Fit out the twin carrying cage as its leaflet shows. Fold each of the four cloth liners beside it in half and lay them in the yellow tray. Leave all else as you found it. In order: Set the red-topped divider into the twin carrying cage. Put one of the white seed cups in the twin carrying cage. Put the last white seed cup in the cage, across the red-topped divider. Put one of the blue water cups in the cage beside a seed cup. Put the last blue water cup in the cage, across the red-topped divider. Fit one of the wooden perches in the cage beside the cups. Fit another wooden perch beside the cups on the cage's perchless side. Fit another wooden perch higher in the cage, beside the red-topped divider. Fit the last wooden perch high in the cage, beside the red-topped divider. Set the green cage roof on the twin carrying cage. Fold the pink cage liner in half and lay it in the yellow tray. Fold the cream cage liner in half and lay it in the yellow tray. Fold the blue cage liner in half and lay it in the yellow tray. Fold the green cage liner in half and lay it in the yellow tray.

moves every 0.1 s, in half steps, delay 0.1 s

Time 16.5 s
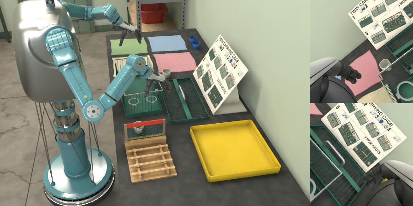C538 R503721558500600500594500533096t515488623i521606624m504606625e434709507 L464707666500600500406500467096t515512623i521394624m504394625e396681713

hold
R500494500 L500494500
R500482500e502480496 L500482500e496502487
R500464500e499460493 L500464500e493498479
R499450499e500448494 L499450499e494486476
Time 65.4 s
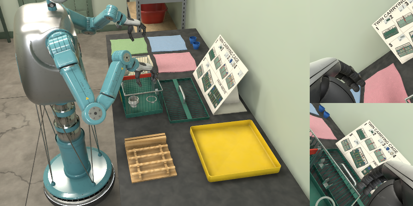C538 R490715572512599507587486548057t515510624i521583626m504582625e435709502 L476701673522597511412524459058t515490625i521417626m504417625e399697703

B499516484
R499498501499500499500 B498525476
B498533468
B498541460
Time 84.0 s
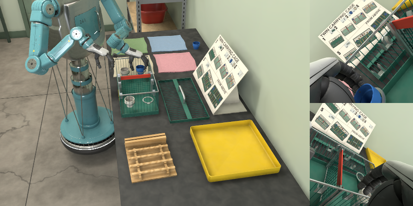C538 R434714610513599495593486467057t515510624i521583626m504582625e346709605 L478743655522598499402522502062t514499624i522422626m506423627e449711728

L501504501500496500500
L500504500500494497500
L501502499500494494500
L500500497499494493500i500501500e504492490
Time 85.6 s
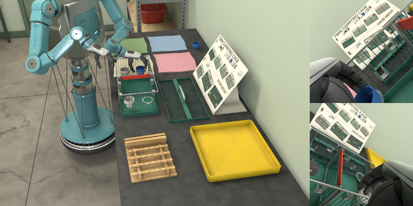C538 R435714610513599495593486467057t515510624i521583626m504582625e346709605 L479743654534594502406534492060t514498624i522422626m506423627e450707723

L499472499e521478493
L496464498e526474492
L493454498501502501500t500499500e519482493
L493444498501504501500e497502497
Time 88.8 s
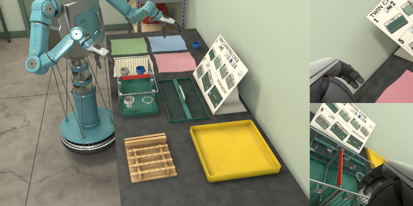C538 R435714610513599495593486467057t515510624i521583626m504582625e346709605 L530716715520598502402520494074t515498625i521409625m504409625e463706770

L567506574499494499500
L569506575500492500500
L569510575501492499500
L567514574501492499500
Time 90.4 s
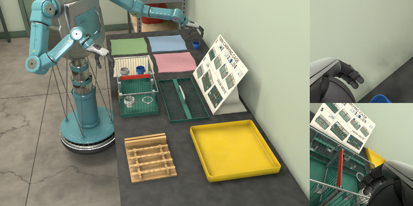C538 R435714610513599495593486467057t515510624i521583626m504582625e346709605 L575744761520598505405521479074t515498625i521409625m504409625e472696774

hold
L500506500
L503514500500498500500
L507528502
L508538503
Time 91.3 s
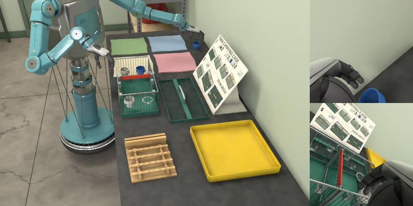C538 R435714610513599495593486467057t515510624i521583626m504582625e346709605 L577754762520598505405521478074t515498625i521409625m504409625e474694768

hold
hold
L500500500
hold
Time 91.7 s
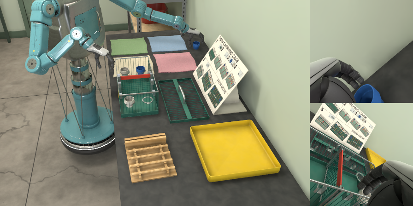C538 R435714610513599495593486467057t515510624i521583626m504582625e346709605 L577756762520598505405521478074t515498625i521409625m504409625e475694766

hold
Lt500496500i500505500m500505500
hold
Lt500496500i500505500m500505500
Lt500496500i500505500m500505500
Lt500496500i500505500m500505500
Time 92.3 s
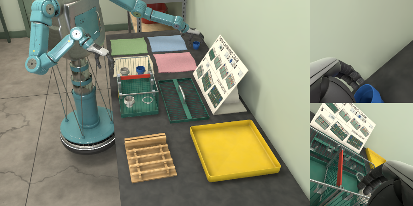C538 R435714610513599495593486467057t515510624i521583626m504582625e346709605 L577756762520598505405521478065t516494625i521414625m504414625e475694766

Lt499496500i500505500m500505500
Lt499496500i500505500m500505500
Lt500496500i500505500m500505500
Lt500496500i500505500m500505500
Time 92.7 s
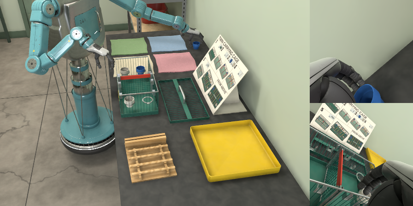C538 R435714610513599495593486467057t515510624i521583626m504582625e346709605 L577756762520598505405521478054t515489625i521420625m504420625e475694766

Lt500496500i500505500m500505500
Lt500496500i500505500m500505500
Lt500499500i500501500m500501500
Lt500494499i500503499m500501499
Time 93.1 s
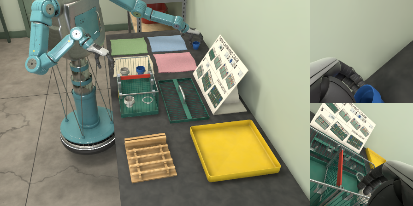C538 R435714610513599495593486467057t515510624i521583626m504582625e346709605 L577756762520598505405521478048t515487625i521425626m504425626e475694766

Lt501489499i500505499m500502499
Lt501487499i500507499m500503499
Lt501487498i499508499m500505499
Li499509499
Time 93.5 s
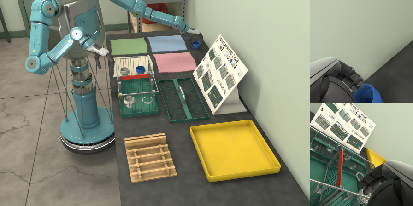C538 R435714610513599495593486467057t515510624i521583626m504582625e346709605 L577756762520598505405521478046t515485624i521425625m504425625e475694766

hold
hold
R499500499500498500500t500507500i500495500m500495500 L500490500
R496500496500496500500t500512500i500489500m500489500 L499476499
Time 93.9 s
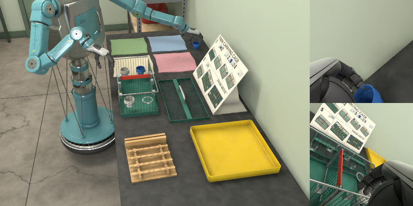C538 R435714610513599495594486468055t515512624i521582626m504581625e346709605 L577756761520598505405521478045t515486624i521425625m504425625e474694766

R493500496500494500500t500504500i500498500m500499500 L496452498
R492500494500494500500t500507499i500496499m500498500 L492432497
R489500491500490500500t500502500i500496500m500497500 L486414494
R486500488500486500500t500503500 L478404488
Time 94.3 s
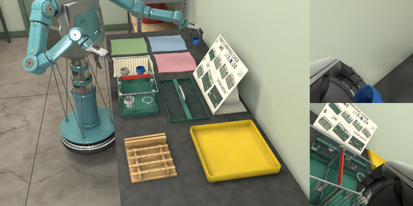C538 R433714609514599496595486473040t515521624i521575625m504576625e342707603 L575743761521598505405521478045t515486624i521425625m504425625e472696774

R482500487500484500500t500498500i500499500m500499500 L465406475500504500500e489498544
R479500484499482501500t500505500i500498500m500499500 L453416462500508500500
R478500482500480503500t500501500i500499500m500498500 L438438449499512501500
R478500480501480501500t500502500i500497500m500499500 L429454440499514501500
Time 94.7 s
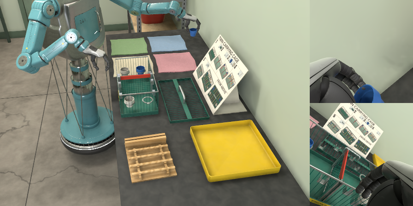C538 R429714606513599497598486484035t515522624i521572625m504573625e337704601 L567727755521598504404522481045t515486624i521425625m504425625e469696781

R478500480500480500500i500499500m500499500 L424468434501514501500
R476500481499478501500 L423474430500516500500
R476500481499478501500i500501500 L423478430500516500500
R478500482500478500500 L421480431500516500500
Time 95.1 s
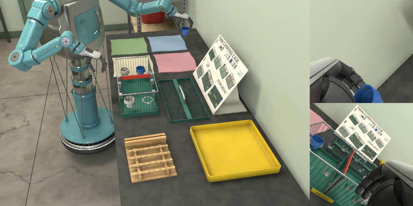C538 R424714602513599499599487499033t515523624i521571625m504572625e329698599 L551720741522598502403522492045t515486624i521425625m504425625e465699784

R478500482501480501500 L420480430499516501500e490512496
R476500481501480501500 L423478430499516501500e495510491
R476500481499480501500 L424480429500516500500e496512482
R476502481499478501500 L424482429500514500500e496514473
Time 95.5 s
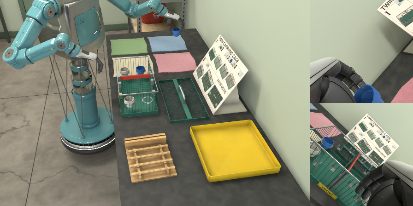C538 R420714598512599501598488514034t515523624i521571625m504572625e324694598 L535715727522598500403522503045t515486624i521425625m504425625e462702784

R478500482500478500500 L424484426499514501500e499514467
R479500481501480501500 L426484425500516500500
R478500480500480503500 L426488425500516500500
R476502481499478501500 L428490425500516500500
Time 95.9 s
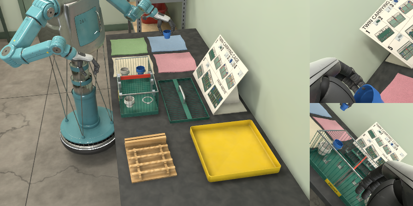C538 R415714594511599503595488529034t515523624i521571625m504572625e321691597 L519712711523597497404523513045t515486624i521425625m504425625e462705777

R476500481499478501500 L428492422500516500500
R478500482500480503500 L430494420500516500500
R479500481501480501500 L431496419500516500500
R478500482500478500500 L433498420500516500500
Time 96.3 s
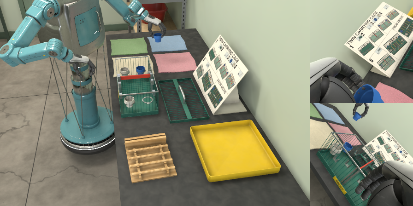C538 R410714590510599504590489543034t515523624i521571625m504572625e320689596 L504710695522597495406523524045t515486624i521425625m504425625e461709766

R476500481499478501500 L433500418497516500500t500487499e495506439
R476500481499480501500 L433502418497516500500
R478500480499480501500 L436502418500516500500
R476500481499480501500 L436502418500516500500
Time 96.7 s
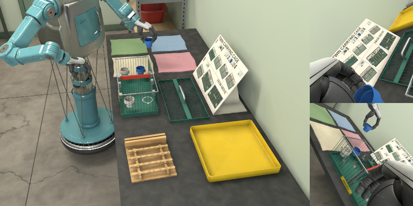C538 R405714586509599505582490557034t515523624i521571625m504572625e321687595 L490710677522597491409524535045t515486624i521426625m504425625e460710753

R478502482500478503500 L433502418499518499500
R478500482501478501500 L433502418499518499500
R478500482501480501500 L436500418500516500500e480492436
R478500482499482501500 L436502418499516501500e479488437
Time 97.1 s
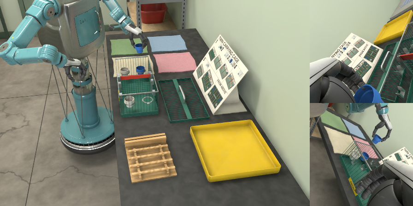C538 R400715582507600507571490570034t515523624i521571625m504572625e322684593 L475711658522597489415524547045t515486625i521426625m504425625e454710735

R482500484499482501500 L433502418497516500500e479486440
R485500487499484501500 L434502419499516499500e493474443
R489500491500490500500 L441500426499514499500e510462449
R492500494500492500500 L451500439499512501500e517458457
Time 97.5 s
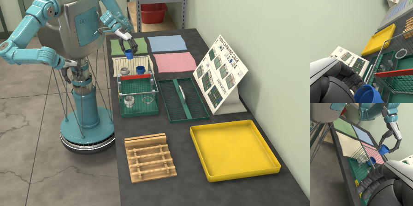C538 R397714579506600507563491577034t515523624i521571625m504572625e323682591 L461711641521597486421526555045t515486625i521426625m504425625e453705723

R493502496501494501500 L466500458499510501500e512468469
R496500496500494503500 L478500474e506480480
R497500497 L489500488
L496500496500502500500
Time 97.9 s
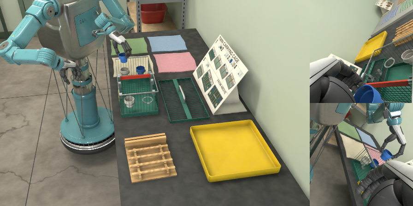C538 R396715578505600507560492580034t515523624i521571625m504572625e324681590 L456711634520597484423525559045t515486625i521426625m504425625e454700718

L500500500
hold
hold
B500498502
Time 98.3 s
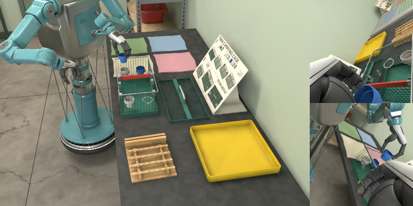C538 R395715578505600507560492580034t515523624i521571625m504572625e323681590 L456711634520597484424525559045t515486625i521426625m504425625e455700718

B501493506
B502486512
B503478518
B504470525
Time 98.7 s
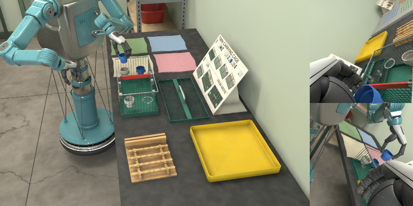C538 R398715574504600507557492582034t515523624i521571625m504572625e325681584 L457711632521597485422525557045t515486625i521426625m504425625e452700716

B505464531
B506458536
B508452541
B509446546
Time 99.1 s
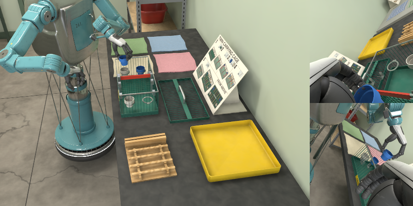C538 R406714561504600507548492587034t515523624i521571625m504572625e333681562 L458711625522597487416526548045t515486625i521426625m504425625e445700707

B509442550
B510438553
B511435555
B512433558
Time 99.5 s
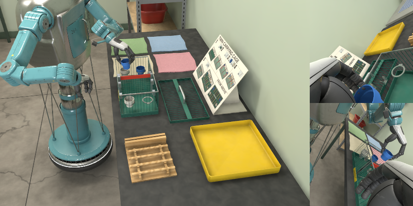C538 R419714545503600508536492593034t515523624i521571625m504572625e344681540 L462711615524597490410526536045t515486625i521426625m504425625e439700697

B512431560
B512430560
B512429560
B512430560
